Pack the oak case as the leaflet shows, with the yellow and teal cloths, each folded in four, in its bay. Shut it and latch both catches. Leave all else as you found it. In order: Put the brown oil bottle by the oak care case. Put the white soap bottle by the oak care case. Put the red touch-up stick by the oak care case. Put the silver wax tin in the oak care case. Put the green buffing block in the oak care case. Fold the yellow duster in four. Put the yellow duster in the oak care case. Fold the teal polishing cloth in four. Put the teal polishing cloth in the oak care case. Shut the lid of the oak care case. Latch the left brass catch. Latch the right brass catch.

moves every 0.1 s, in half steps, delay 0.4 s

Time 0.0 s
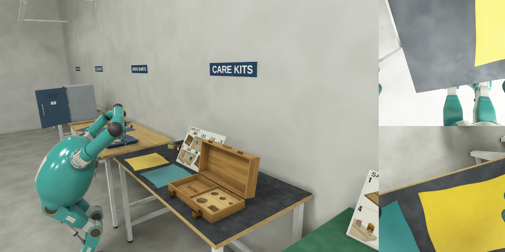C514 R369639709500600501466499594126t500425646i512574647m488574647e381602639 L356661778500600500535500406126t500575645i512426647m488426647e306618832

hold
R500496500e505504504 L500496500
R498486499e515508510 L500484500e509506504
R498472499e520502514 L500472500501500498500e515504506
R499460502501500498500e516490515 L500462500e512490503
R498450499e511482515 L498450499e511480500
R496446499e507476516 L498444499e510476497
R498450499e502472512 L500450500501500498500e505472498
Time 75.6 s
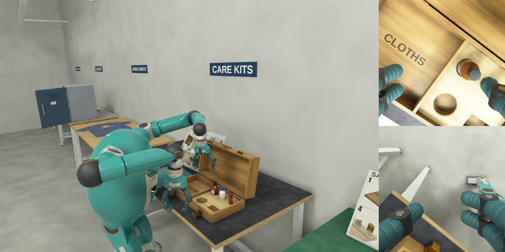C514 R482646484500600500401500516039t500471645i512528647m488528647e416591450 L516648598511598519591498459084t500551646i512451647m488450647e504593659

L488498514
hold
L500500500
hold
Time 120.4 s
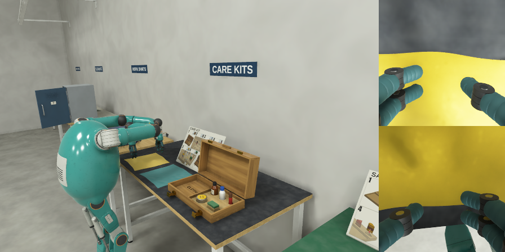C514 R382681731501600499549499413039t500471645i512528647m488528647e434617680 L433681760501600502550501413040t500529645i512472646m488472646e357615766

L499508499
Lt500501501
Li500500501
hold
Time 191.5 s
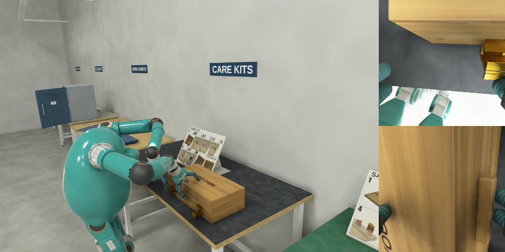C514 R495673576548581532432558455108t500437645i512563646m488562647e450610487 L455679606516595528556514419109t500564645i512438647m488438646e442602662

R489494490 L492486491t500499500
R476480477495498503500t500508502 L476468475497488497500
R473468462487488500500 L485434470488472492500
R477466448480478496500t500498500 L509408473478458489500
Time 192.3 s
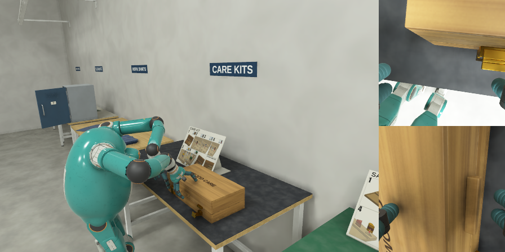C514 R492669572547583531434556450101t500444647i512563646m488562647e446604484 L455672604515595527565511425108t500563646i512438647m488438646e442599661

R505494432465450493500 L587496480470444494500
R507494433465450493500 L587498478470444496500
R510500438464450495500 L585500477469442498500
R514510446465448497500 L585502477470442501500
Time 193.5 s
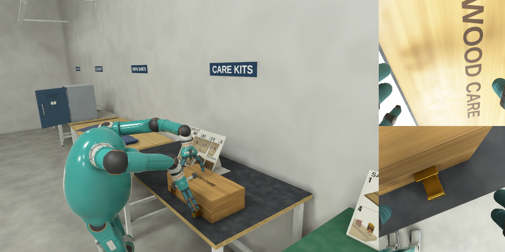C514 R496671535536593508529497404109t500436645i512563646m488562647e430593476 L501654589516597481590494543109t500564646i512438647m488438646e443602656

L498526499
hold
Lt500499500
Li500501501
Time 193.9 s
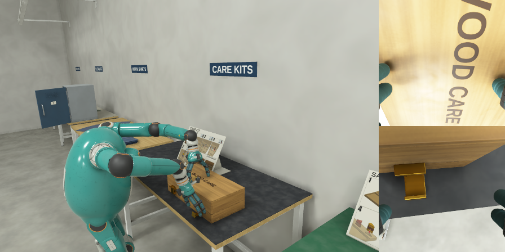C514 R500676531533594504551485415109t500436645i512563646m488562647e433596477 L508661587517595475583500556110t500564646i512437646m488438646e442608652

R502498501 L498524499
Lt500498500
R504496499 Li500502502
hold
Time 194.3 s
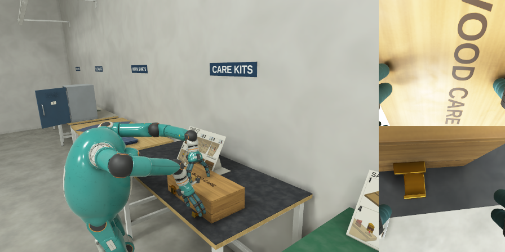C514 R500676531533594504551485415109t500436645i512563646m488562647e433596477 L508661587516595474583501556110t500565645i512437646m488438646e442608651

hold
R502498501 Lt500497501
hold
Li500503502
R503508490498500499500
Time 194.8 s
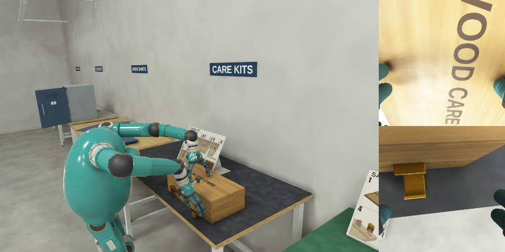C514 R500676531533594504551485415109t500436645i512563646m488562647e433596477 L508661587516595474583502556110t500565645i512437646m488438646e442608651

R507522473
R508542463 Lt500497502
R507556465
R509556478 Lt500496502i500504502
R516542497500502500500e520514509 Lt500496501
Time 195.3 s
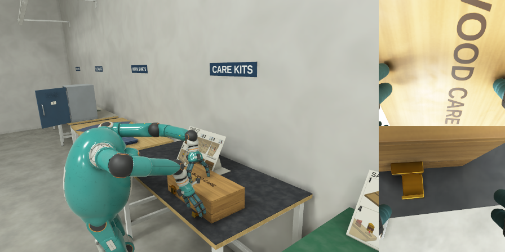C514 R500677529533594503551485416109t500436645i512563646m488562647e433596477 L508661587516595474583502556110t500564645i512437646m488438646e442608651

R518516508e518510508
R514486509e507500504
R511470506
R516456507
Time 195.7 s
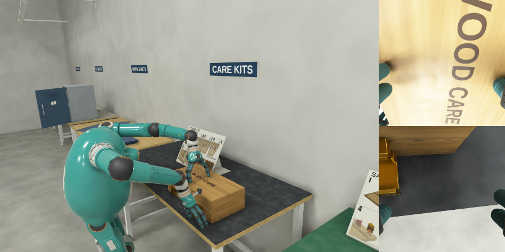C514 R502688523533594503551485415109t500436645i512563646m488562647e433599477 L508661587516595474583501556110t500565646i512437647m488438646e442608651

R524454516 Lt500496500
R533458521 Li500504501
R538470525t500501501 Lt500495500
R538486525t500502501 Li500502501
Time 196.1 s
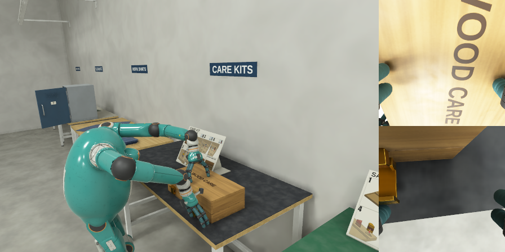C514 R503686524532595502551484416110t500435645i512563646m488562647e436599478 L508661587516595474583502556110t500564646i512437647m488438646e443608652

R525498514 Lt500496501
R518492510
Lt500498501
Rt500502501
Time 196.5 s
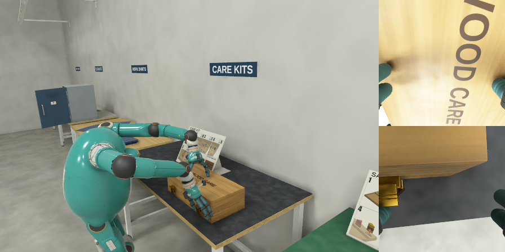C514 R508678527532595503553485416109t500436645i512563646m488562647e436598479 L508661587516595474582502557108t500563645i512438647m488438646e443609651

Lt500498501
R502490501 L500514500
R483482486 L500494500i500502501
R466466474t500502500 L496470505t500498501
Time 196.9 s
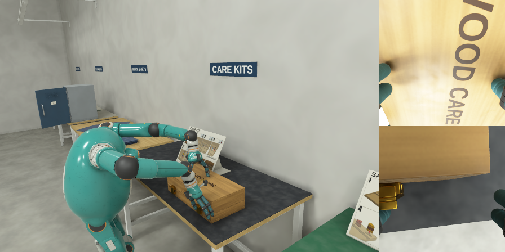C514 R509678528532595502553484417109t500436645i512563646m488562647e439599480 L508661587516595474582502557108t500563645i512438647m488438646e443609652

R454444468t500501500 L486442510t500501500i500501500
R459422472t500499499 L465438522i500499499
R475406481 L444450536t500502499i500498499
R486414491 L432462547
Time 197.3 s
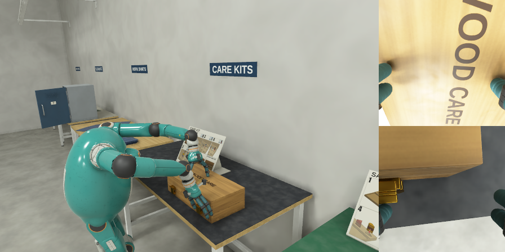C514 R506676526533594502552484416108t500437646i512563646m488562647e436597478 L508660587515596475582501557106t500561646i512439647m488438646e443608652

R491432495 L428468552
R495456496 L434474546t500501500
L449480534
R501500498 L468488521
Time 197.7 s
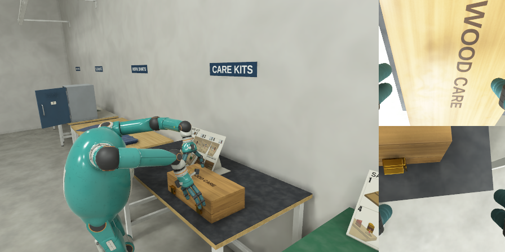C514 R499658521534594503550484415108t500437645i512563646m488562647e423588475 L499648593517595476583499556107t500563646i512439647m488438646e443601663

hold
hold
hold
L500502500500500500500
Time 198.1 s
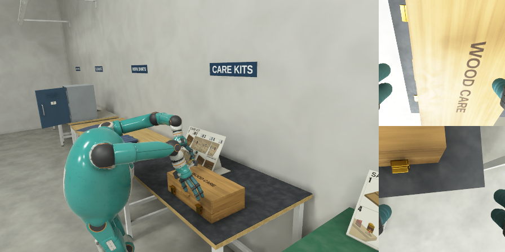C514 R498650521533594503550485415109t500436645i512563646m488562647e420585475 L486642602517595476583499556109t500564646i512438647m488438646e440596680

hold
hold
hold
hold
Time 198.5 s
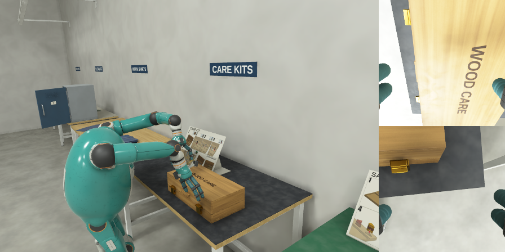C514 R498650520533594503550485415109t500436645i512563646m488562647e420585475 L485642602517596476583500556109t500564646i512438647m488438646e439596682

R500504500 L500504500
R500506500
hold
hold
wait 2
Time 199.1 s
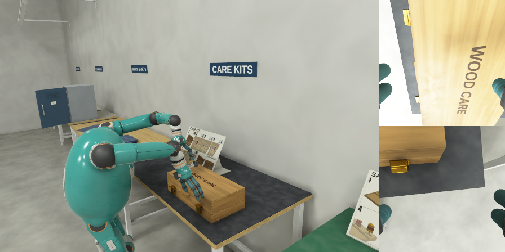C514 R498650520533594503550485415109t500436645i512563646m488562647e420585475 L485642602517596476583500556109t500564646i512438647m488438646e439596682

hold
hold
hold
hold
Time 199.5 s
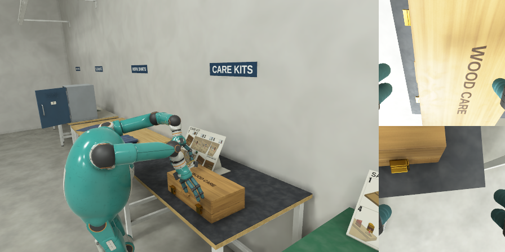C514 R498651520533594503550485415109t500436645i512563646m488562647e420585475 L485642602517596476583500556109t500564646i512438647m488438646e439596682

hold
hold
hold
hold
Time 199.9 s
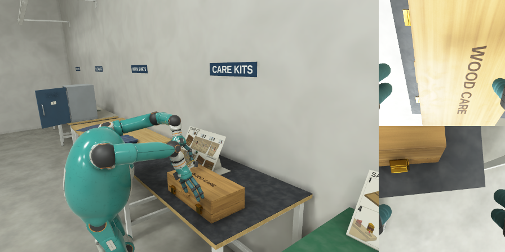C514 R498651520533594503550485415109t500436645i512563646m488562647e420585475 L485642602517596476583500556109t500564646i512438647m488438646e439596682

done
